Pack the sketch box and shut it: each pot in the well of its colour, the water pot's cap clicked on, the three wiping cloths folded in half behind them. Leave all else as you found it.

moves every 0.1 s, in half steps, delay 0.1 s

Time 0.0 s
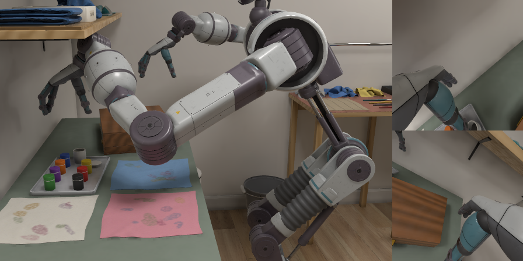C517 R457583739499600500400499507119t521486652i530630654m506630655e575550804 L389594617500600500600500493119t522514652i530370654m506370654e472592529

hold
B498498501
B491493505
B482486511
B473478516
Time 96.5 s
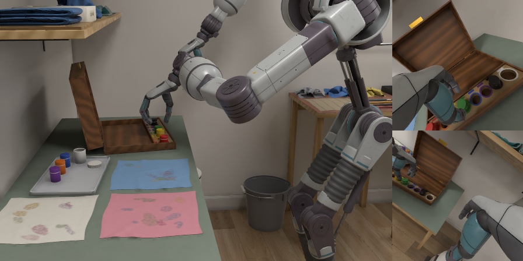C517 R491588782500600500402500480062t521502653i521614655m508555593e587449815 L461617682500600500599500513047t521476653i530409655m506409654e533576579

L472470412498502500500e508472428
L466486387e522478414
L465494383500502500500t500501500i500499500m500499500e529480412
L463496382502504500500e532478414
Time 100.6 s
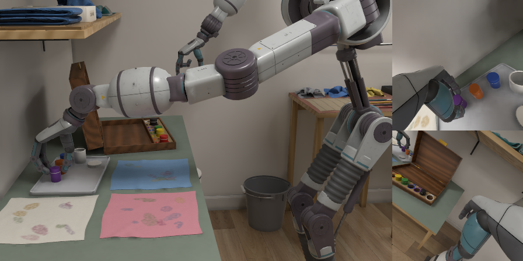C517 R491588782500600500402500480062t521502653i521614655m508555593e587449815 L391629569500600500600500502028t521467653i530418655m506418654e529554558

Lt500495500i500506500m500505500
Lt500500499i500501500m500502500
Lt500495499i500503499
Lt501490498i500505498m500502499
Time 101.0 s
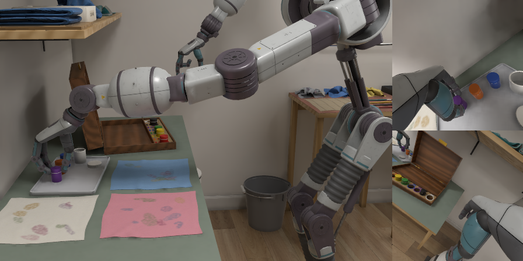C517 R491588782500600500402500480062t521502653i521614655m508555593e587449815 L391629569500600500600500502025t521467653i530421655m506421655e529554558

Lt501487497i500507498m500503498
hold
Lt501488497i499508498m500505499
Lm500505499
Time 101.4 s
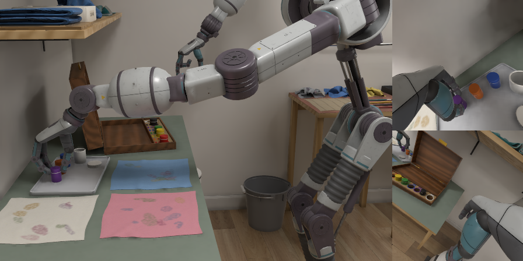C517 R491588782500600500402500480062t521502653i521614655m508555593e587449815 L391629569500600500600500502023t522464653i530421655m506421654e529554558

hold
hold
L500494500
L500486500
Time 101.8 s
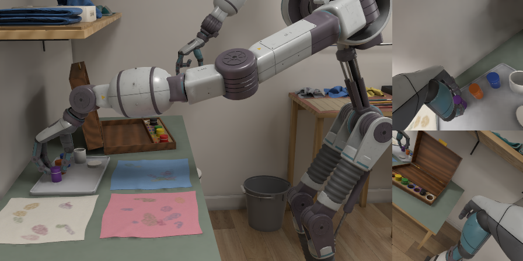C517 R491588782500600500402500480062t521502653i521614655m508555593e587449815 L391628569500600500600500502023t522464653i530421655m505421655e529554558

L500474500
L500462500
L500448500
L504438503
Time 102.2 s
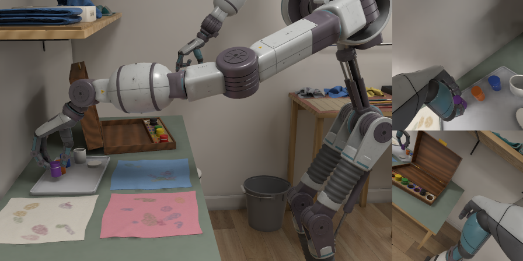C517 R491588782500600500402500480062t521502653i521614655m508555593e587449815 L391621568499600500600501502023t522464653i530421655m505421655e530552555

L516438515
L531446532
L554468555500498498500
L571486571e541510448
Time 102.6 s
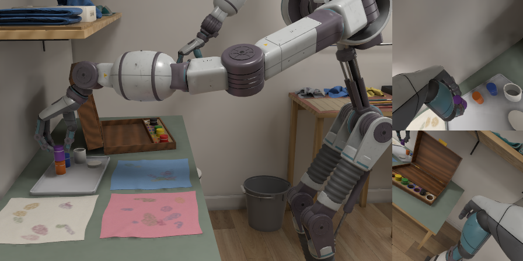C517 R491588782500600500402500480062t521502653i521614655m508555593e587449815 L397610574499600499600501503023t522464653i530421655m505421655e534550547

L582498580500498498500e542514452
L582496582502498500500e539516462
L583498585502496498500e533518473
L582498582e526518480
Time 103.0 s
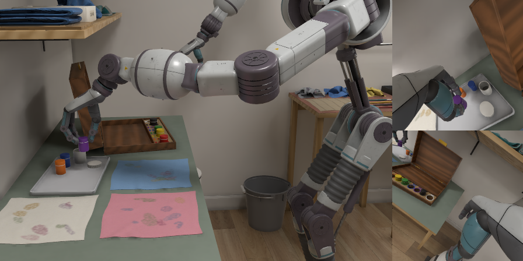C517 R491588782500600500402500480062t521502653i521614655m508555593e587449815 L413610591499600500600501505023t522464653i530421655m505421655e543554538

L579500584500498498500t500488497e520516487
L577500588500498498500
L574498591
L570500595500498498500
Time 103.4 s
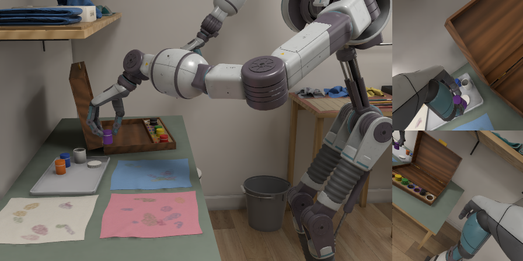C517 R491588782500600500402500480062t521502653i521614655m508555593e587449815 L429609608499600500600501507023t521464653i530421655m505421655e546558536

L561500599500498498500e488518524
L556502604500498498500e480518533
L547502607500498498500e474518544
L543502608500496498500e471522554
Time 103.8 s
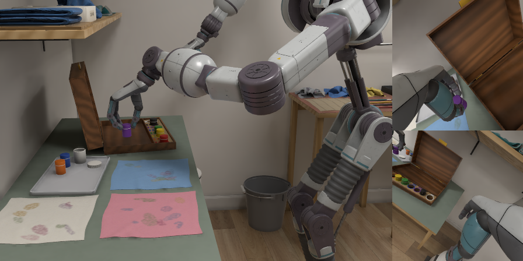C517 R491588782500600500402500481062t521502653i521614655m508555593e587449815 L441609629499600500600501509023t521464653i530421655m505421655e543562542

L534500611e465520563
L530502612e464520571
L524502613500498500500e463518577
L522504615e462516583
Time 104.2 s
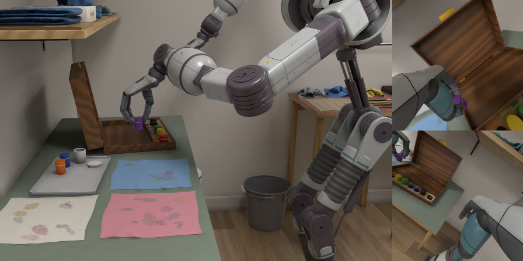C517 R490588782500600500402500480062t521502653i521614655m508555593e587448815 L447609652500600500599500510023t521464653i530421655m505421655e536566556

L520506615500498498500e463516587
L520500615e467512590
L520502615500498500500e471512592
L522504613e472512595
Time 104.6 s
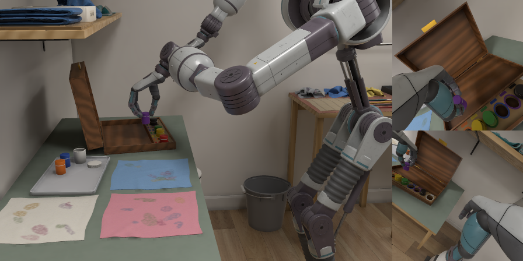C517 R490588782500600500402500481062t521502653i521614655m508555593e587448815 L451610675500600500599499512023t521464653i530421655m505421655e529569574

L522502613500498500500e476510597
L520502611e480506596
L518512600500498502500e487506589
L515526582e494512574
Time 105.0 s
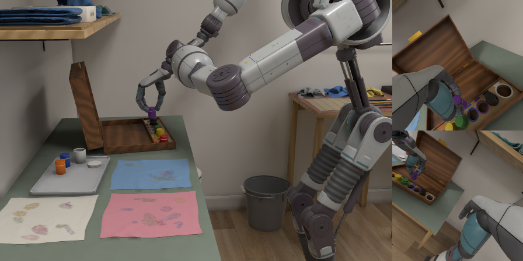C517 R491588782500600500402500481062t521502653i521614655m508555593e587448815 L456611697500600500599500513023t521464653i530421655m505421655e525570594

L508534548500498500500e501516545
L503538519e507516519
L500536502e510514502
L500530500t499489498m501505498
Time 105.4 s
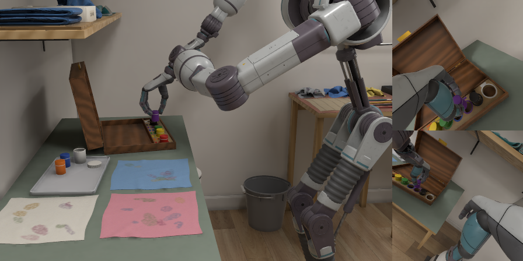C517 R490588782500600500402500480062t521502653i521614655m508555593e587448815 L457618704501600500599500514023t521464653i530421655m505421655e526573600

L502522500
L500512500
L500504500
Lt501488497
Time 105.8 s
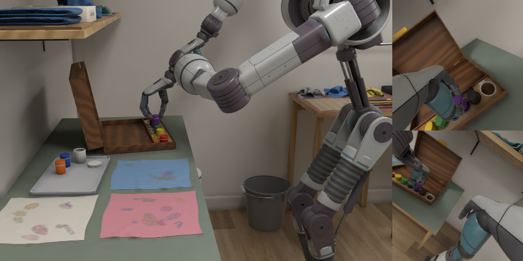C517 R491588782500600500402500481062t521502653i521614655m508555593e587449815 L457622704501600500599499514023t520465654i530422655m506421655e527575600

hold
hold
L498502500
L498504502
L498506502
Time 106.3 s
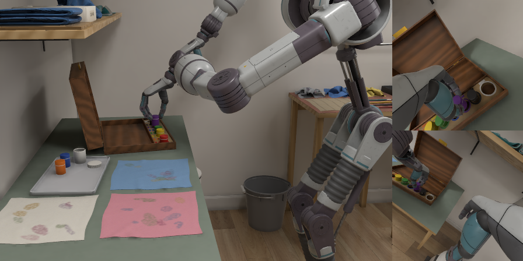C517 R491588782500600500402500480062t521502653i521614655m508555593e587449815 L457622704501600500599499514023t520465654i530422655m506421655e527575600

L500508502500500502500
L500512502
L500512500
L500512500
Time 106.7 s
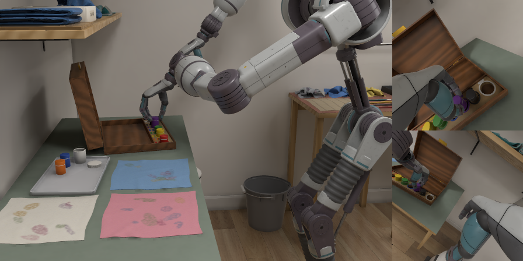C517 R491588782500600500402500480062t521502653i521614655m508555593e587449815 L456624704500600500599500514023t520465654i530422655m506421655e528576600

L500512500t502488497
L502514500
L500512500
L500512500
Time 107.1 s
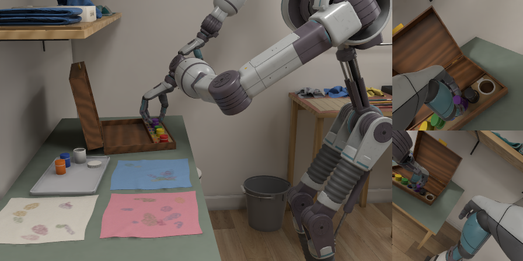C517 R491588782500600500402500480062t521502653i521614655m508555593e587449815 L456627704500600500599500514023t521465653i530422655m506421655e528577601

L500512500
L500512500
L500510500
L500500500
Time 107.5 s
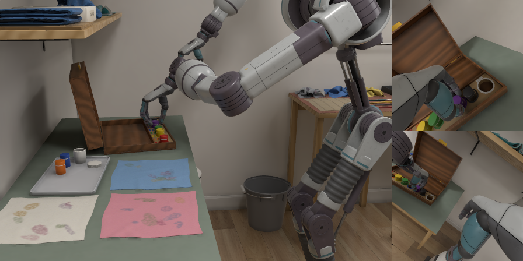C517 R491588782500600500402500480062t521502653i521614655m508555593e587449815 L456628704500600500599500514023t521465653i530422655m506421654e529577601

hold
hold
hold
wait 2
Lt501491498i500505499m500503499
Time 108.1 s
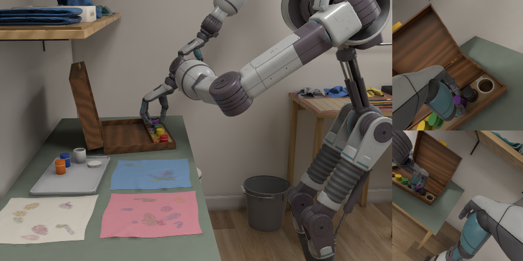C517 R491588782500600500402500480062t521502653i521614655m508555593e587449815 L456628704500600500599500514023t521465653i530422655m506421655e529578601

Lt500498500i500501500m500501500
L500500498t500501500i500499500m500499500
hold
Lt500501500i500499500m500499500
Li500499500m500499500
Lt500503500i500497500m500496500
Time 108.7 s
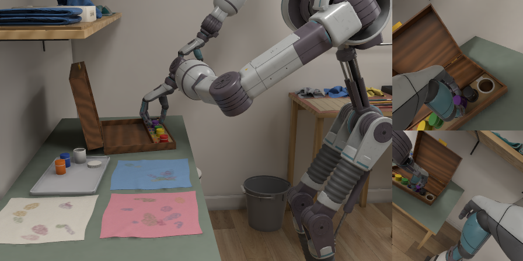C517 R491588782500600500402500480062t521502653i521614655m508555593e587449815 L456628704500600500599500514027t521467654i530420655m506420655e529578601

Lt500507500i500491500m500493500
Lt500509500i500489500m500490500
Lt500506500
hold
